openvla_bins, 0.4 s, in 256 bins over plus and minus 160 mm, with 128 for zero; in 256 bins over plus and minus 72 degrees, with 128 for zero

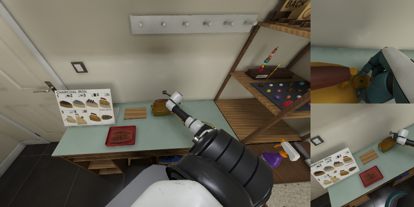R 157 11 927, -16 62 77, 51 -62 60, 10, tips 9 29 123, 15 64 125, 7 44 66, -9 40 59, -21 40 53. Base. Camera 761, 0 -70 -72

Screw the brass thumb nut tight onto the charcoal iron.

128 127 128 128 132 132 0 129 125 130 127 133 131 128 129 126 127 129 128 128 129 127 128 128 128
